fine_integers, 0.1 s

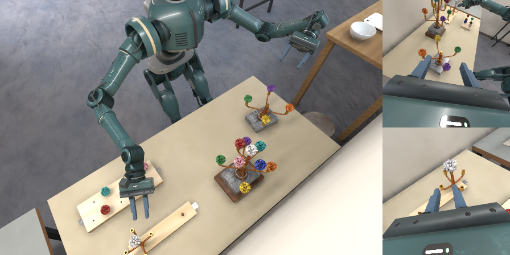R 594 -639 142, 72 -46 -53, -54 -84 0, 30. L 537 208 271, 14 -86 -49, -99 -16 1, 70. Base. Camera 834 -591 945, -42 33 -85, 65 76 -3
59387,-63899,14198,24243,-7135,13534,2970,53738,20833,27059,17222,-14571,10059,7000,0,0,0

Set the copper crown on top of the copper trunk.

60335,-66497,13604,23925,-7478,13442,2970,53782,20822,27023,17226,-14570,10046,7000,5,-5,0
